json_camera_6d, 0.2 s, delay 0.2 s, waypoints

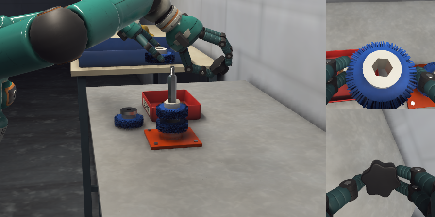R 128 -101 1090, 72 60 35, 69 -57 -45, 38, tips 0 -28 145, 12 27 146, -12 25 146. L -13 -162 1396, 71 66 25, 7 29 -95, 83, tips 0 52 146, 12 -48 147, -12 -48 146. Base. Camera 464, 0 -96 -29
{"right": {"position": [0.128, -0.101, 1.090], "rotation": [0.072, -0.561, 0.825, 0.691, -0.568, -0.447], "gripper": 0.038, "thumb": [0.000, -0.028, 0.145], "index": [0.012, 0.027, 0.146], "middle": [-0.012, 0.025, 0.146]}, "left": {"position": [-0.013, -0.162, 1.396], "rotation": [0.698, -0.698, -0.160, 0.070, 0.289, -0.955], "gripper": 0.083, "thumb": [0.000, 0.052, 0.146], "index": [0.012, -0.048, 0.147], "middle": [-0.012, -0.048, 0.146]}, "base": [0.000, 0.000, 0.000]}

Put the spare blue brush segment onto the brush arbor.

{"right": {"position": [0.128, -0.101, 1.090], "rotation": [0.071, -0.559, 0.826, 0.695, -0.566, -0.443], "gripper": 0.023, "thumb": [0.000, -0.015, 0.141], "index": [0.012, 0.015, 0.143], "middle": [-0.012, 0.019, 0.145]}, "left": {"position": [0.016, -0.153, 1.261], "rotation": [0.678, -0.641, -0.360, -0.235, 0.275, -0.932], "gripper": 0.068, "thumb": [0.000, 0.033, 0.145], "index": [0.012, -0.033, 0.146], "middle": [-0.012, -0.032, 0.145]}, "base": [0.000, 0.000, 0.000]}
